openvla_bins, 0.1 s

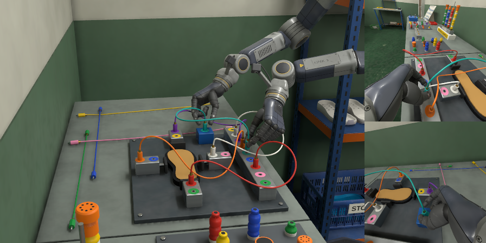R 71 -1 1356, 1 94 -35, -100 3 4, 11, tips 15 29 124, 15 66 125, 7 44 74, -9 40 66, -21 39 59. L 187 55 1203, -62 76 17, -24 -39 89, 2, tips 13 -35 125, 16 -58 126, 6 -45 63, -10 -43 56, -22 -41 51. Base. Camera 593, 0 -93 -38

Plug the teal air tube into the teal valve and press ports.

128 128 128 128 128 128 28 128 128 128 128 128 128 128 128 128 128 128 128 128 128 128 128 129 128 126 129 126 0 128 128 128 128 128 128 128 128 128 128 128 128 128 128 128 128 128 128
